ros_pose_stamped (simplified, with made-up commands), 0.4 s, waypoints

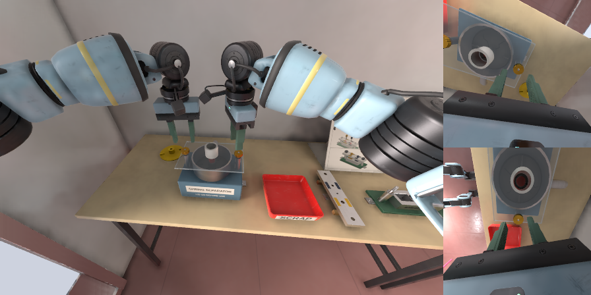R 582 -26 206, 0 0 -100, 97 25 0, 42. L 592 136 204, -1 0 -100, -11 99 0, 42. Base. Head 2 39. Camera 223 4 467, 78 3 -63, 4 -100 0
right_pose: {position: {x: 0.5821, y: -0.0256, z: 0.2064}, orientation: {x: 0.611, y: 0.792, z: -0.001, w: 0.000}}
right_gripper: {position: 0.0420}
left_pose: {position: {x: 0.5925, y: 0.1356, z: 0.2043}, orientation: {x: 0.055, y: -0.998, z: -0.001, w: 0.006}}
left_gripper: {position: 0.0418}
base: {forward: 0.0000, left: 0.0000, turn_left: 0.000}
head: {pan: 0.042, tilt: 0.676}

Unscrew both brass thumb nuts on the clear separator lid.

right_pose: {position: {x: 0.5866, y: -0.0365, z: 0.1563}, orientation: {x: 0.611, y: 0.792, z: -0.001, w: -0.001}}
left_pose: {position: {x: 0.5913, y: 0.1397, z: 0.1574}, orientation: {x: 0.055, y: -0.998, z: -0.002, w: 0.002}}
base: {forward: 0.0001, left: 0.0001, turn_left: 0.000}
